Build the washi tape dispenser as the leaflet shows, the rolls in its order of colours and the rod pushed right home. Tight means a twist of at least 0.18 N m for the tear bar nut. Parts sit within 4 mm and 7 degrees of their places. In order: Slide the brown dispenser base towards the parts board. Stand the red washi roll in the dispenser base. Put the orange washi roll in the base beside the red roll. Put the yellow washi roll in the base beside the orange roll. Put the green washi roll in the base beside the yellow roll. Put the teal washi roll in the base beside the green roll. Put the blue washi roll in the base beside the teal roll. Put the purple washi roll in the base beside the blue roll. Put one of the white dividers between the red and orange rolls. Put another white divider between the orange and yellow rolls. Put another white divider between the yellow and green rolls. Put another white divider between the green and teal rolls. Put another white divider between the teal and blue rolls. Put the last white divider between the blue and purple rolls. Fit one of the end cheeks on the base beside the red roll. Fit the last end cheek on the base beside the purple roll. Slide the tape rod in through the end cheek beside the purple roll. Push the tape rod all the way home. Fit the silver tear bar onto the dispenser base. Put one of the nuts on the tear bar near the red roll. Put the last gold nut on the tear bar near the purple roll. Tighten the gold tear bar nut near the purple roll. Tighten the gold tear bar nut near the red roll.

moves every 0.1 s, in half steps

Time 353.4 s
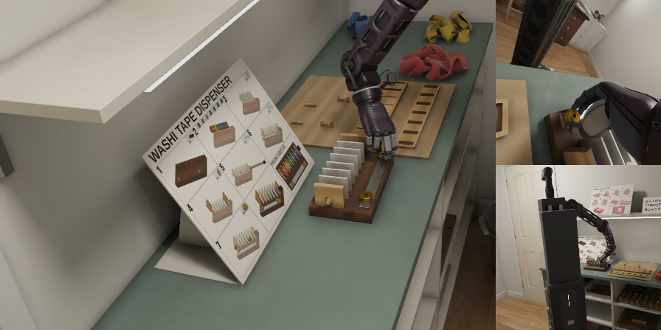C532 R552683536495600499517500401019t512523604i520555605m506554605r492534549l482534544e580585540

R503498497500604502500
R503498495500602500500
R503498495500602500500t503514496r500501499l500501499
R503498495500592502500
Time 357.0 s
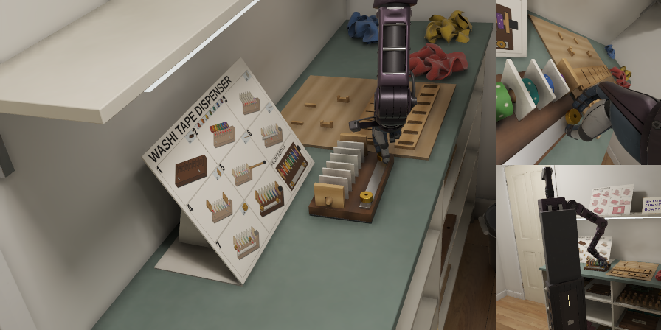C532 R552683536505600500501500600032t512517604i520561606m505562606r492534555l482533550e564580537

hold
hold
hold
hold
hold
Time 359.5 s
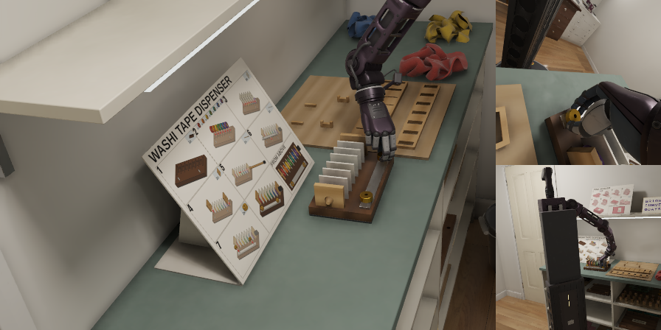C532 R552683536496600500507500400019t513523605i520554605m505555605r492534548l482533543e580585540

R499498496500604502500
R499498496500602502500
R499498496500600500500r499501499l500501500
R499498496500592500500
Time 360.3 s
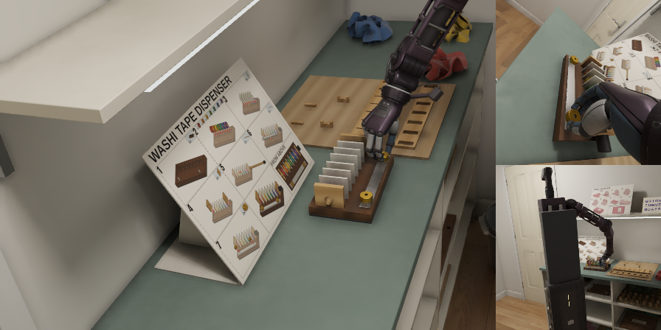C532 R553683536496600503423499436019t513523604i520554605m505554605r491535547l482535543e602582544

hold
R499498498500494500500t501512497i499493498m500495498r500501500
R499498498500490498500t500504499i500498499m500498499r500501500
R499498498500480498500t500499500i500501500m500501500r500499500
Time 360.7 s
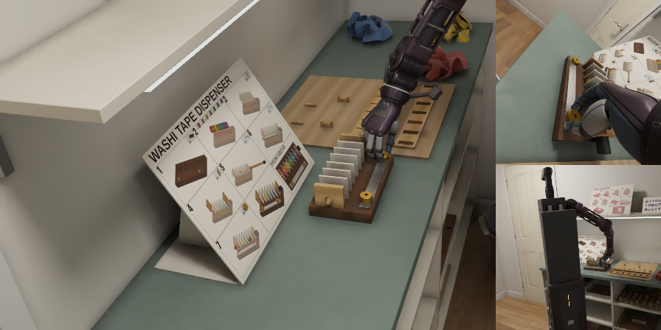C532 R552683536497600503427500432020t513522605i520555605m505555605r491536547l482535543e601582544

R500498498500468500500t500497500i500503500m500503500r500499500
R500498498500440500500t499495500i500505500m500505500
R499500496502412500500t499494500i500507500m500507500r500500503l500500501
R499500498502398500500t500497500i500505500r500499503l500499504
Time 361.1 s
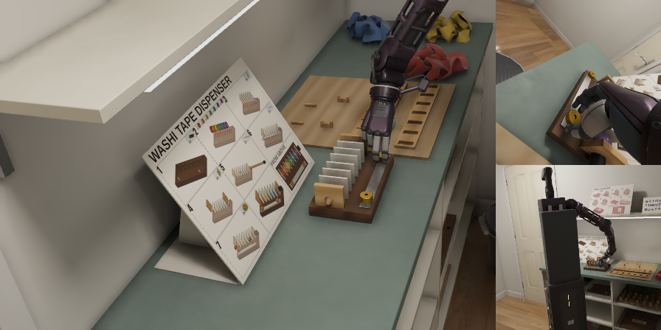C532 R552684536494600502470500405032t513517605i520561605m505561605r491535549l482535544e591583544

R500498500500394500500t500499500i500502500m501502500r500499506
R500498500500390498500l500499502
R500498498502388499500l500500501
R500498498502384499500r500500502l500500501
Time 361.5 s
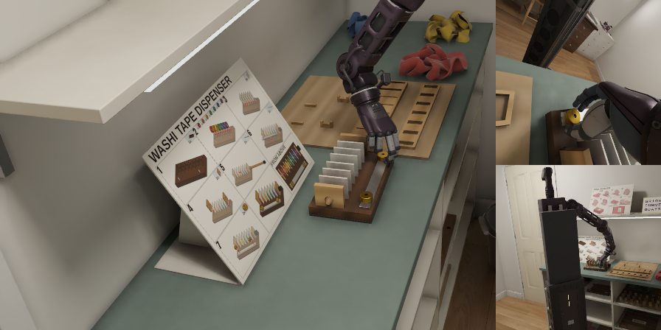C532 R552684536495600497550500413033t513517605i520562605m506562605r492534554l481534547e576586538

R503498497500382498500r500500502
R500498498500382498500l500500501
R499498498500382500500l501500501
R499498498502382500500l501500501e478492496
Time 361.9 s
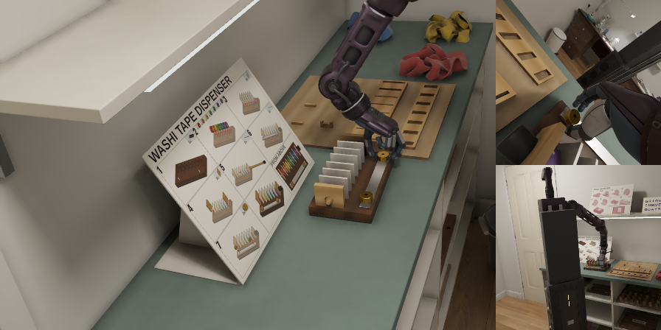C532 R552683536499600494599500483033t513517605i520562605m506562605r492534555l482533548e566585534

R499498498502384500500l500500501
R499500498500384500500l500500501
R499500498500384500500
R499498498502384500500
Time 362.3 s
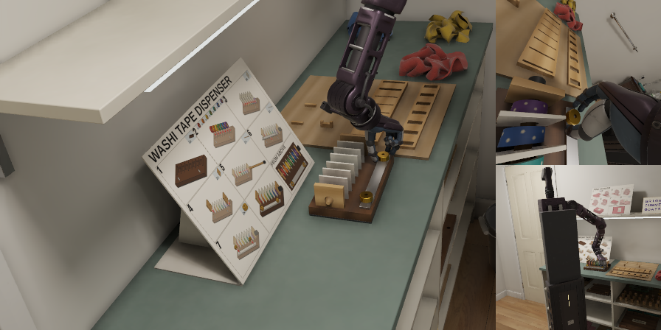C532 R552684536503600495575501566033t513517605i520562605m506562605r492534555l482533549e563582535

R499498498502386500500
R500500498502384500500
R501500496500392500500
R499500496500434500500
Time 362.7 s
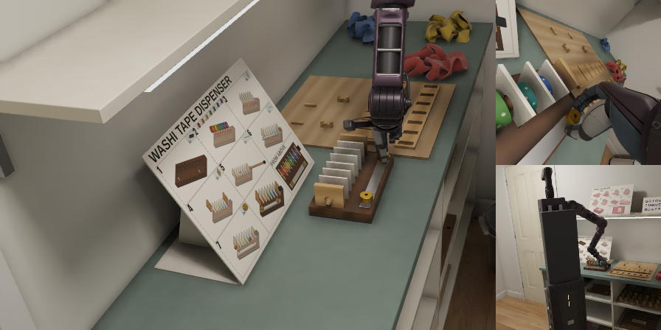C532 R552683536506600499505500600033t513517605i520562605m506562605r492534555l482533549e564580537

R499500498500478502500
hold
hold
hold
hold
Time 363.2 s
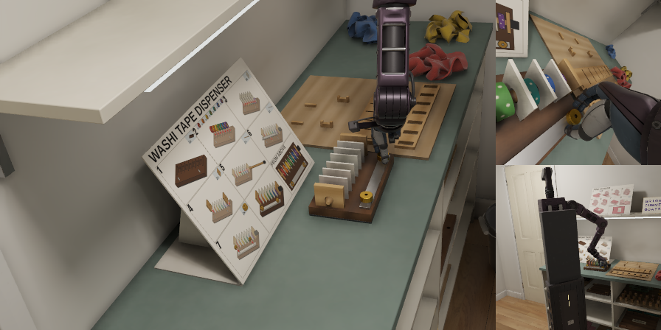C532 R552684536505600499501501600033t513517605i520562605m506562605r492534555l482533549e564580537

hold
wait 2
R502498499502504499500t500505500i500495500m500494500l500499501
R503498497502508499500
R501500496502510500500t500505500i500495500m500494500
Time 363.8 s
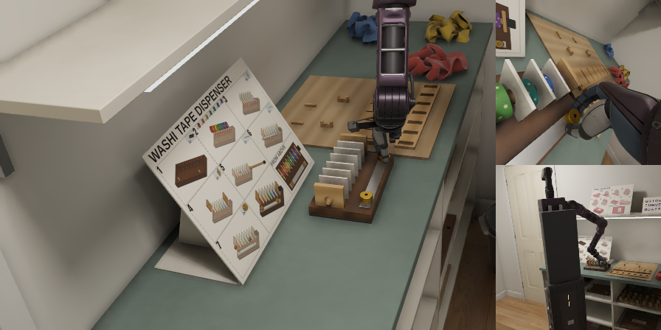C532 R552683536505600500504500600026t513520605i520558605m506558606r492534555l482533550e564580537

R500500498500514500500t500505500i500494500m500495500
R500498498500524500500t500505500m500499500
R500498498500538500500t500503499i499498499m499497498
R500500498500570500500t501509497i499497498m499494497r500500498l501501498
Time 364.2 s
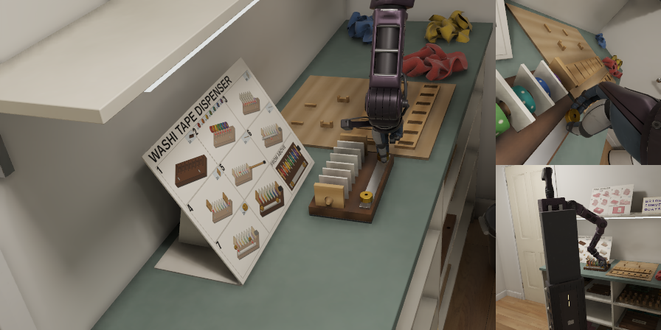C532 R552683536505600499522500598021t512522605i521556606m506556606r492534555l482532550e564581536

R500500500500600500500t502513496i498494498m499492497
R500498498500614500500t502511497i499495499m500495499r500500497
R502498499500616500500t503512497i499495499l500500498
R502498499500616500500t503513496i499494498m500494498r500500498
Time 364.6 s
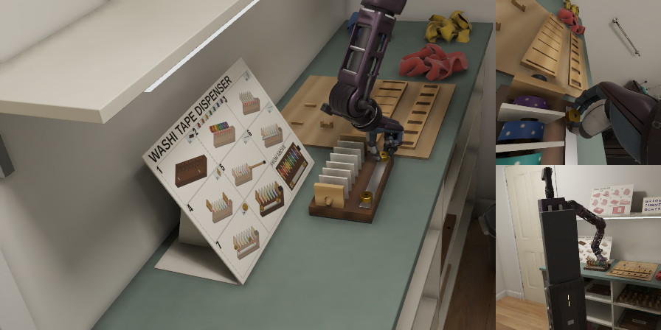C532 R552684536503600496585500552019t512523604i520555605m505555605r492534553l482533548e563583534

R502498499500616500500i499493498r500500498l500500498
R502498499500616500500r500500498l501500498
R503498497500614500500r500500498
R503498497501614502500r500500498l500501498
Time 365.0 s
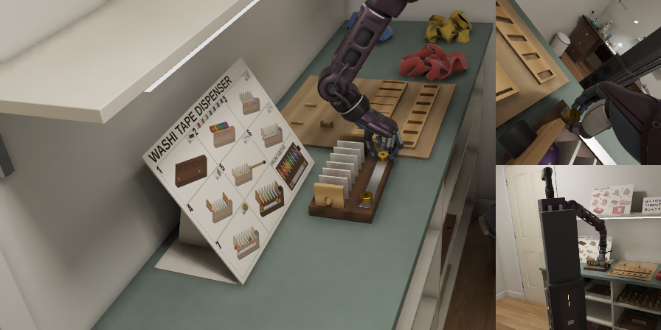C532 R552684536499600496595500468019t512523604i520555605m505554605r492534550l483533545e566586534

R505498497501616502500
R505498497500614502500e551506519
R503498497500612502500t502514496r500501498l500501499
R503498497500612500500
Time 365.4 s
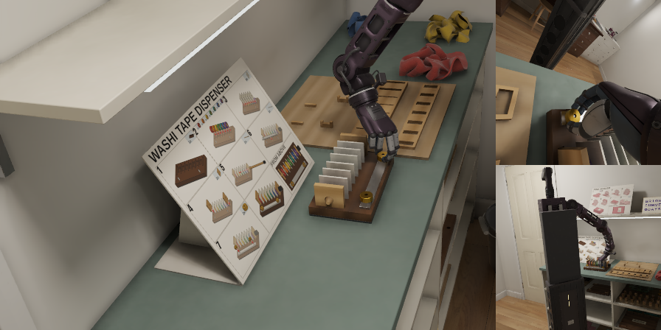C532 R552684536495600499537501407019t512523604i520555605m505554605r492534549l482535544e576586538

R503498495500610500500
R503498495500606502500
R501498494500600502500r500501499l500500499
R501498494500598502500
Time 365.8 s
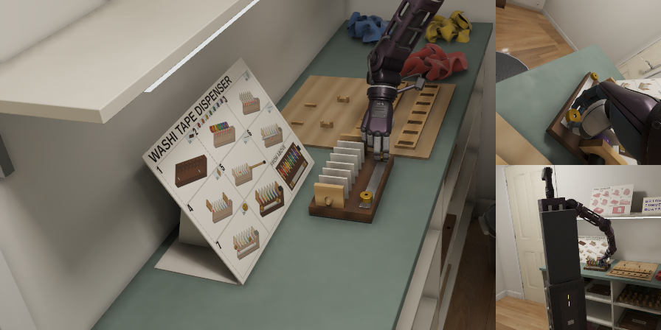C532 R552684536496600502459501409019t512523604i520555605m505554605r492535547l482535543e591582544

R501498494500592502500
R501498494502558500500
R501498494502520500500
hold
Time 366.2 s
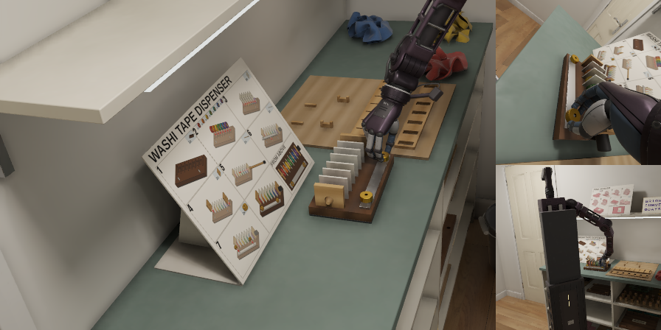C532 R553684536497600504423501436019t512524604i520556605m505555605r492535547l482535542e601582544

hold
R501498494500494500500t501506499i499496499m500497499
R501498494500488500500t500501500i500501500m500500501
R501498496500480500500t500498500i500502500m500502500
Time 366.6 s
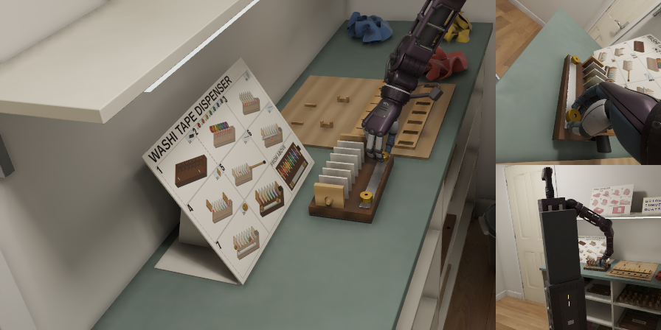C532 R553684536497600504426500433020t512523604i520556605m505555606r492535547l482535542e601582545

R501498496500468500500t500496500i500504500m500504500
R499500496500440500500t500495500i500505500m500506499r500500501l500500501
R499500496500412500500m500506499r500499503l501498504
R498498500500398498500i500502500m501503500r500499506l500499503
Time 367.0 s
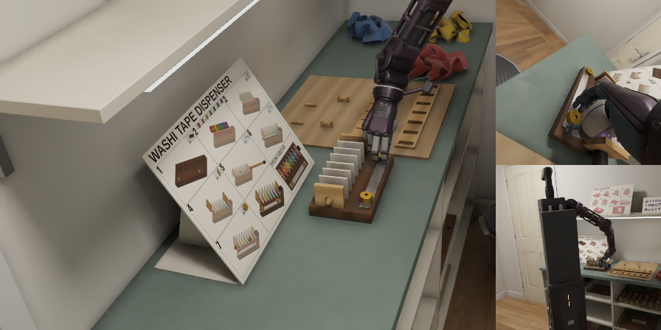C532 R553684536495600502461500408030t512518604i520561605m505561605r492535548l482535544e591583544

R498498500500396498500t501499500l501499505
R499498498500392498500l500499503
R500496498502386499500m500499500r500500502l500499503
R500496498502382499500r500500502
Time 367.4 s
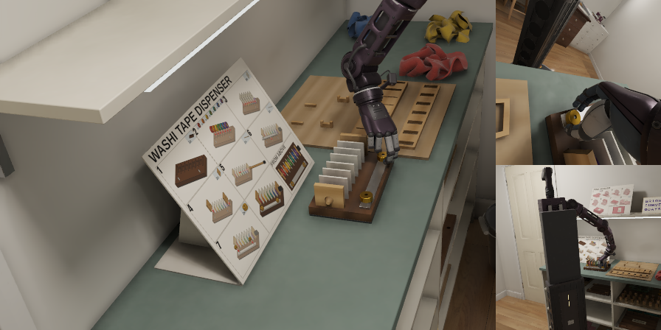C532 R553684536495600498540500408032t513518604i520562605m506562606r492534553l482533548e576585538

R500498498500382498500
R499498498500382498500r500500502l501500501
R499498498500384498500e471498486
R499498498500382500500
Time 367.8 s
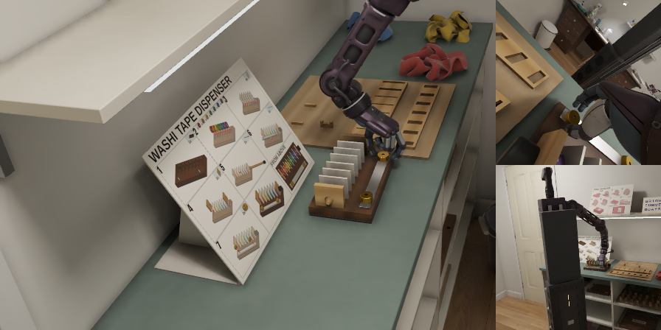C532 R553684536499600495596500472032t513518604i520562605m505562605r492534555l482533550e567585534

R499500498500382500500
R497500497500384498500
R497498497500384498500
R499498498500384500500
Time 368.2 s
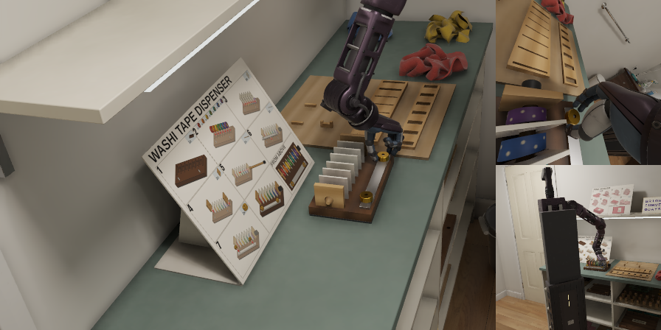C532 R552683536503600496583499556032t513518604i520562605m505562605r492534556l483533550e563583534

R501500496500384500500
R499500498500384500500
R499500498500392500500
R499498496500434502500
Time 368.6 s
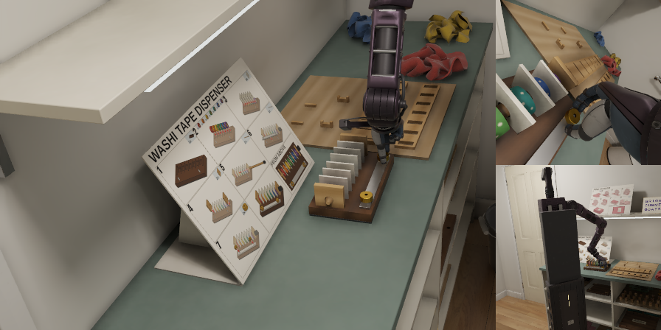C532 R553684536506600500511500599032t513518604i520562605m505562605r492534556l483533550e564580536

R500498498500476502500
R500500500
hold
hold
hold
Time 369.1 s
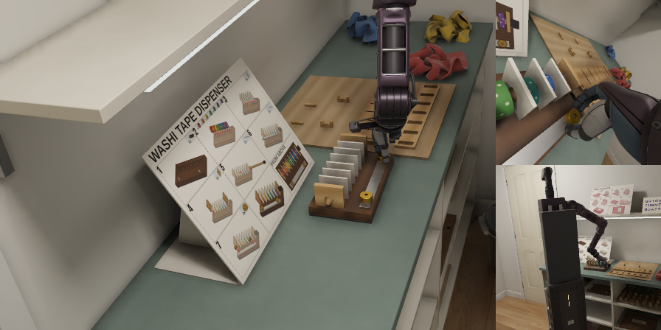C532 R552684536505600500501500600032t513518604i520562605m505562605r492534556l483533550e564580537

hold
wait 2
R501500496502506500500t500504500i500495500m500494500
R501500496502510500500
R500500498500510500500t500504500i500495500m500494500
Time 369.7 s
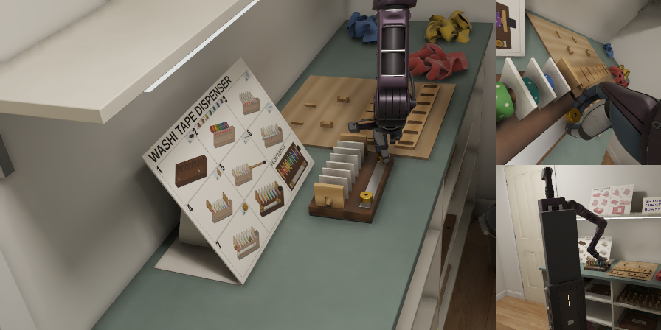C532 R553684535505600500504499600025t513520604i520558605m505558606r492534556l483533550e564580536

R500498500500512500500t500504500i500495500m500499500
R499498498500524500500i499500500
R499500498500538500500t500501500i499499500m500497499
R500500498500564500500t501506498i499496499m500494498r500500499l500500499
